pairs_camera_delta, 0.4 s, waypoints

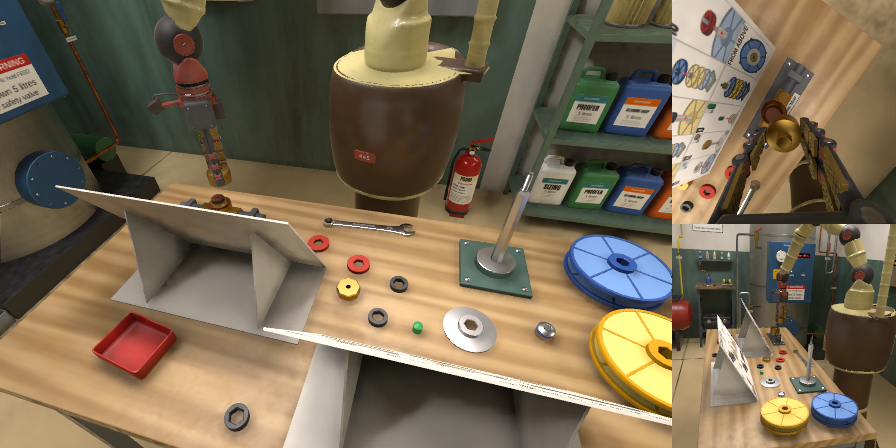R -279 -126 800, 2 75 66, -32 -62 72, 52. Camera 580, -3 -75 -66

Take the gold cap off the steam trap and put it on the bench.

position x=+30 y=-2 z=+77 rotation rx=+0.1 ry=+3.6 rz=+2.6 grip=-9
